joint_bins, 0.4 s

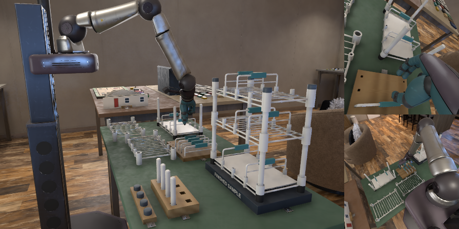R joints 25 77 6 76 -128 -40 44, 557 -69 138, 0 -1 -100, 38 92 -1, 35, tips 15 22 125, 24 72 126, 6 72 126, -10 40 66, -22 39 60. Torso joints 887. Base. Camera 83 -1282 481, 31 92 -23, 95 -32 -1

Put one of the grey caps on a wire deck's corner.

169 123 128 145 143 135 113 95 128 128 128 128 128 128 128 128 128 128 128 128 128 128 128 128 128 128 128
